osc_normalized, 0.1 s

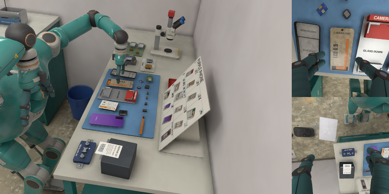R 307 -251 275, 0 0 -100, 0 100 0, 126, tips 0 -75 146, 12 74 147, -12 74 147. L 439 316 66, -1 2 -100, 9 -100 -2, 76, tips 0 47 145, 12 -46 147, -12 -46 147. Base. Camera 694 -777 782, -7 79 -60, 98 15 9

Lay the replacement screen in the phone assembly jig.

[0.000, 0.000, 0.000, 0.000, 0.000, 0.000, -1.00, 0.000, 0.000, 0.000, 0.000, 0.000, 0.000, 0.000, 0.000, 0.000, 0.000, 0.000, -0.060, 0.000, 0.001, -0.013, -0.21, 0.000, 0.000, 0.000, 0.000, 0.000, 0.000, 0.000, 0.000, 0.000, 0.000, 0.000, 0.000]
